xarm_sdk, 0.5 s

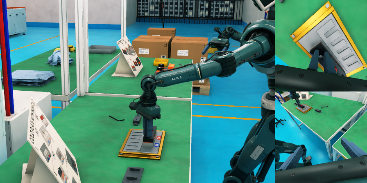R 365 -287 270, 29 77 -57, 94 -35 0, 110. L 421 635 72, 0 0 -100, 81 -59 0, 15. Base. Camera -86 1964 626, 37 -89 -26, -92 -39 2
right.set_servo_cartesian([364.7, -287.0, 270.0, -180.0, -55.2, 69.3])
right.set_gripper_position(850)
left.set_servo_cartesian([420.6, 635.1, 71.9, 179.9, 0.2, 53.9])
left.set_gripper_position(114)
base.move(0.0, 0.0, 0.0)

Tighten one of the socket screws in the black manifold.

right.set_servo_cartesian([364.9, -287.0, 270.0, -179.9, -55.2, 69.3])
left.set_servo_cartesian([413.6, 635.4, 71.7, 179.9, 0.3, 118.0])
base.move(0.1, 0.1, 0.0)
